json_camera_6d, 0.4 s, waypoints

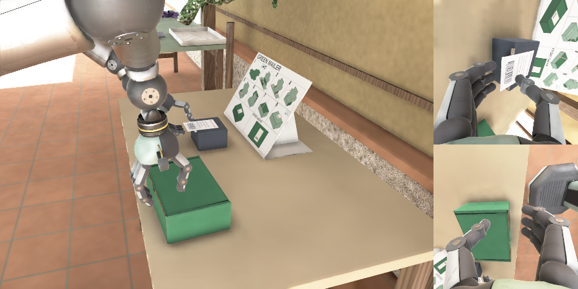R -116 100 803, 7 87 49, -93 24 -29, 56, tips 0 -38 145, 23 36 146, 0 36 147, -23 36 146. L -115 -76 1300, 67 54 51, 69 -71 -14, 34, tips 0 26 145, 23 -25 147, 0 -26 147, -23 -25 147. Base. Camera 631, 1 -88 -47
{"right": {"position": [-0.116, 0.100, 0.803], "rotation": [0.369, 0.432, -0.823, -0.927, 0.235, -0.293], "gripper": 0.056, "thumb": [0.000, -0.038, 0.145], "index": [0.023, 0.036, 0.146], "middle": [0.000, 0.036, 0.147], "ring": [-0.023, 0.036, 0.146]}, "left": {"position": [-0.115, -0.076, 1.300], "rotation": [-0.286, -0.441, 0.851, 0.686, -0.714, -0.140], "gripper": 0.034, "thumb": [0.000, 0.026, 0.145], "index": [0.023, -0.025, 0.147], "middle": [0.000, -0.026, 0.147], "ring": [-0.023, -0.025, 0.147]}, "base": [0.000, 0.000, 0.000]}

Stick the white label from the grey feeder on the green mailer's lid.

{"right": {"position": [-0.117, 0.099, 0.802], "rotation": [0.369, 0.433, -0.822, -0.927, 0.236, -0.292], "gripper": 0.057, "thumb": [0.000, -0.038, 0.145], "index": [0.023, 0.036, 0.147], "middle": [0.000, 0.036, 0.147], "ring": [-0.023, 0.037, 0.146]}, "left": {"position": [-0.107, -0.069, 1.307], "rotation": [-0.286, -0.441, 0.851, 0.685, -0.715, -0.140], "gripper": 0.032, "thumb": [0.000, 0.024, 0.145], "index": [0.023, -0.023, 0.147], "middle": [0.000, -0.024, 0.147], "ring": [-0.023, -0.023, 0.147]}, "base": [0.000, 0.000, 0.000]}
